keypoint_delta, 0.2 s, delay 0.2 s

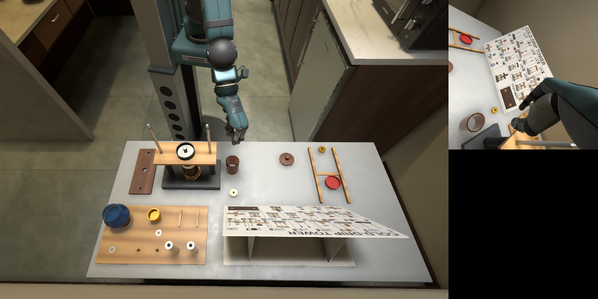R 20 545 384, -17 98 -9, 46 0 -89, 10, tips 15 29 124, 15 64 125, 7 43 74. Base. Camera 787, 0 85 53, 100 1 0

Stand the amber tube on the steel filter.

R510602511495497494498498496t500500500i500500500m499500500 B500500500
